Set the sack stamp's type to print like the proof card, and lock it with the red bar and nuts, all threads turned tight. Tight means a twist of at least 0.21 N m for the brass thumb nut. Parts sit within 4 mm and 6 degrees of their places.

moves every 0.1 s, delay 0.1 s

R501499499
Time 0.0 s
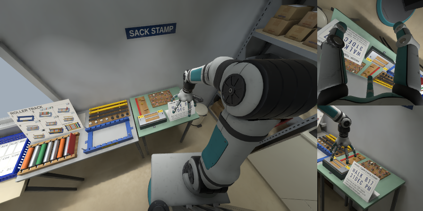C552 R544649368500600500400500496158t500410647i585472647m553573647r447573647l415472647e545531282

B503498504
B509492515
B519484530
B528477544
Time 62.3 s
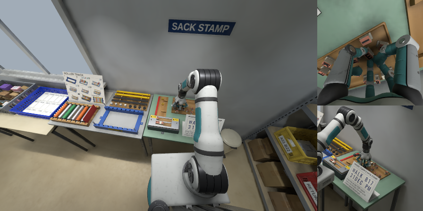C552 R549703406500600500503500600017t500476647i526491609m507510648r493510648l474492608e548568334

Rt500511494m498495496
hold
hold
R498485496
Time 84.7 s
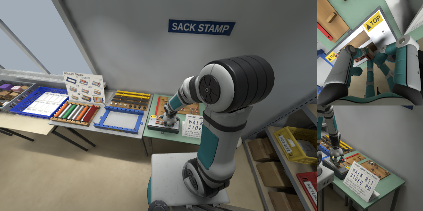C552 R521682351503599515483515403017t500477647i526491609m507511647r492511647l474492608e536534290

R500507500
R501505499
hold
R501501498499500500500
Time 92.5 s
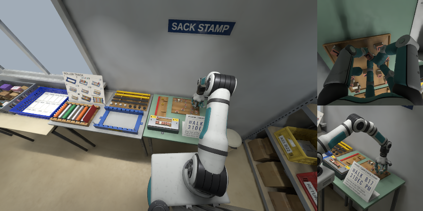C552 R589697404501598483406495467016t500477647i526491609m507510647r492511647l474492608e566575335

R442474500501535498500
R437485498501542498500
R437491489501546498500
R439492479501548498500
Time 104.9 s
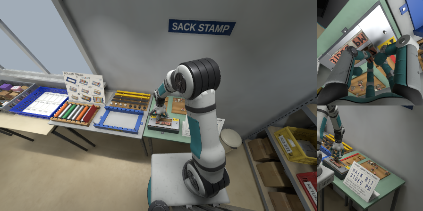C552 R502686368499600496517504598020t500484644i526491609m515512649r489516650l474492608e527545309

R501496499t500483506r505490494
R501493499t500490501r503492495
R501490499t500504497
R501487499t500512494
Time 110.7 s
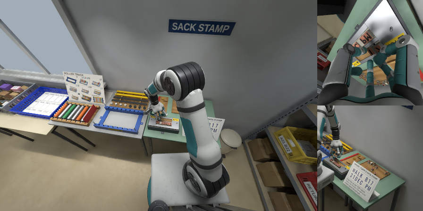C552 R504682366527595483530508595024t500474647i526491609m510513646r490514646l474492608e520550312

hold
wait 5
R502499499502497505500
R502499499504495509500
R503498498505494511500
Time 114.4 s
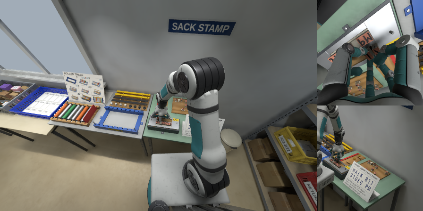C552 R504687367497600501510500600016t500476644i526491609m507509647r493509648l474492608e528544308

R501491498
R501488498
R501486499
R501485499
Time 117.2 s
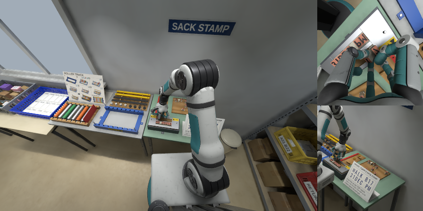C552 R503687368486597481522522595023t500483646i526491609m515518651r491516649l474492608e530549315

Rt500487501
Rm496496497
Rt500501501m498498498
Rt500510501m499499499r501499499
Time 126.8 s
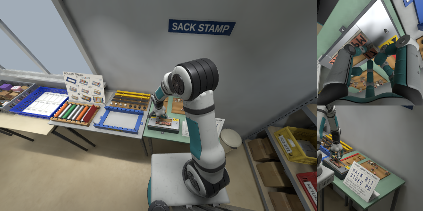C552 R502687368506600504522494597029t500472649i526491609m512517645r489515648l474492608e525545307

R501496498
R501492498
R501489498
R507488506501500500500
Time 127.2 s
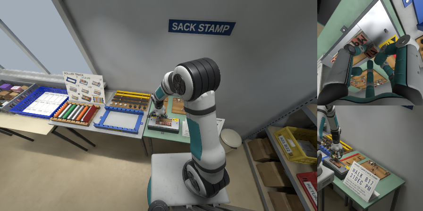C552 R503685368506600504522494597031t500469650i526491609m512517645r489515648l474492608e525544306

R517490517m500500501r500500499
R529492531r500501499
R539494542r499501499
R545497549499501501500
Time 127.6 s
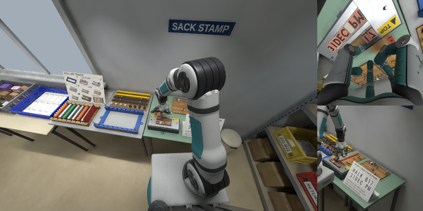C552 R509682375506600505522494597031t500469651i526491609m512517646r489515647l474492608e529544308

R548501551499503501500
R548506551500504501500
R547510550500503501500
R546513550499503502500
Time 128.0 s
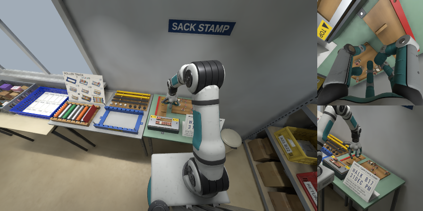C552 R528683397504600503525496597032t500469651i526491609m512517646r488516647l474492608e537552320

R546516549499504502500
R546519549500504501500
R545520548500504501500
R540518542500503501500
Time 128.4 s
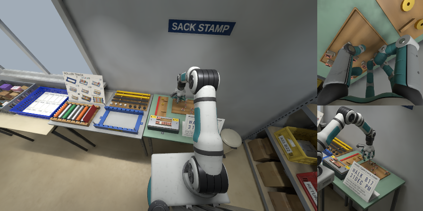C552 R550691421501600501531499595032t500469651i526491609m512517646r488516647l474492608e546569334

R532515533500502501500
R520509521
R508504509
hold
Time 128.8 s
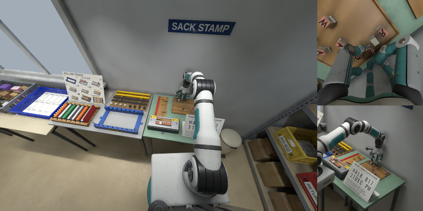C552 R562697434500600499534501594032t500469651i526491609m512517646r488516647l474492608e553587343

hold
R500498499
hold
hold
R500499499
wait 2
R500499499t500503497
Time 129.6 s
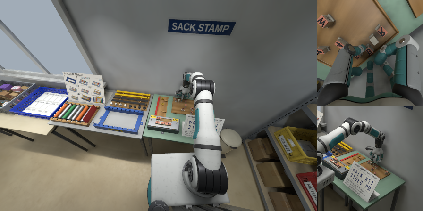C552 R561697434500600500533500594032t500469651i526491609m512517646r488516647l474492608e553588343

Rt500504497
Rt500504497
hold
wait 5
R500506499
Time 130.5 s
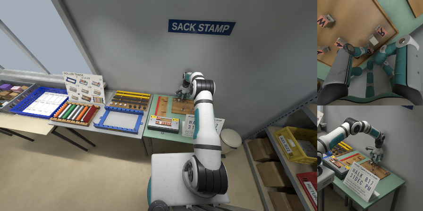C552 R561697434500600500533500594028t500474647i526491609m512517646r488516647l474492608e553588343

R500513499
R500514499
R500510499
R500505499
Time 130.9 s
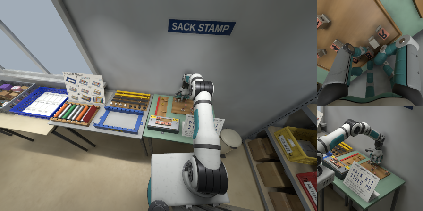C552 R561701434500600500534500594028t500474647i526491609m512517646r488516647l474492608e553591344

hold
hold
Rt500504500m495493500r505494500
hold
Rm496494500
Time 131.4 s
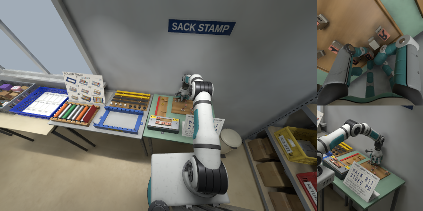C552 R561703434500600500533500594026t500475647i526491609m511516647r489515647l474492608e553592344

Rr502496499
Rt500503499m497495499r503495499
Rt500505498m496494498r504494498
Rt500506497m496493497r505493497
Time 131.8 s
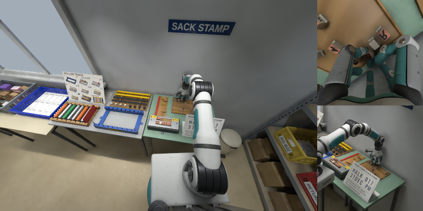C552 R561703434500600500533500594018t500476647i526491609m508510648r492511648l474492608e553592344

Rt500508496m496494496r505493495
Rt500509495m495494495r505493494
Rt500511494m495495495r503495495
hold
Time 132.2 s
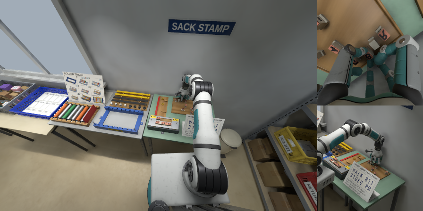C552 R561703434500600500533500594016t500476647i526491609m507509647r493510647l474492608e553592344

hold
R497486494
R491472488
R482462477500499500500
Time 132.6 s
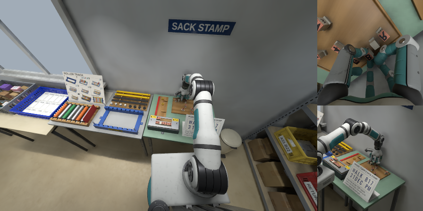C552 R560699432500600500534500594016t500477646i526491609m506511646r492511646l474492608e553589343

R474461467
R469461461498498501500
R466465457497497501500
R464472455496496501500
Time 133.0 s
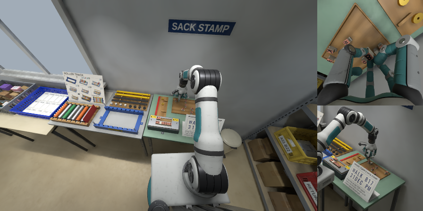C552 R549683419500600499531501595016t500477646i526491609m506511646r492511646l474492608e548569334

R462479453496496501500
R461486452496495501500
R460492451495495501500
R460498450495495501500
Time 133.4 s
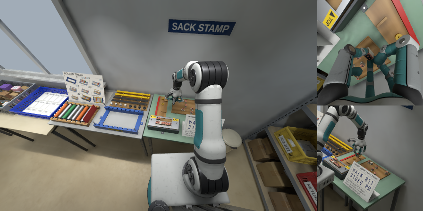C552 R532675399499600494525506597016t500477646i526491609m506511646r492511646l474492608e541553322

R460502450496496501500
R461506451496496502500
R463508453496496502500
R471508462497497501500
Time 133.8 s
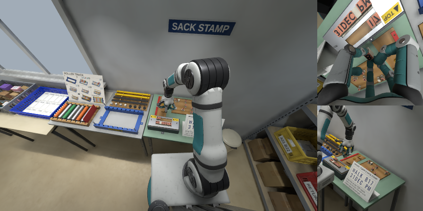C552 R517677380499599490519510598016t500477646i526491609m506511646r492511646l474492608e534546312

R479506472498498501500
R489503485
R497500495
hold
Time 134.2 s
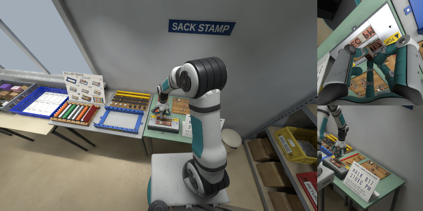C552 R507680368498599487516514598016t500477646i526491609m506511646r492511646l474492608e530544309

hold
R500506499500501500500
R500511498500502500500
R499513498
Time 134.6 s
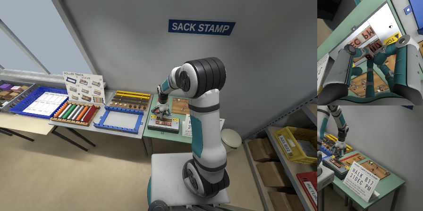C552 R507681368498599486517514598016t500477646i526491609m506511646r492511646l474492608e530545309

R499511499
R500507500
R501504499
R501502500501500500500
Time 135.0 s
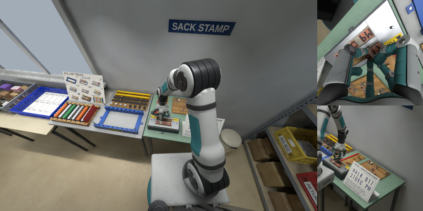C552 R506686368498599486518514597016t500477646i526491609m506511646r492511646l474492608e529547312

R501501500502500500500
R500501499504500499500
R500502497507500499500
R499502496509500499500
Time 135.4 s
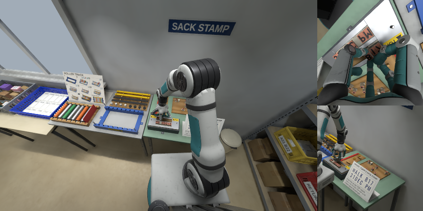C552 R506687368499600490518510598016t500477646i526491609m506511646r492511646l474492608e528547312

R499501496509500499500
hold
R500500498502500500500
hold
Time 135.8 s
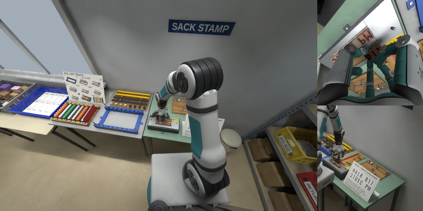C552 R506688367500600500517500598016t500478646i526491609m506511646r492511646l474492608e528545308

hold
hold
Rt500492502m505507500r495507500
Rt500489502
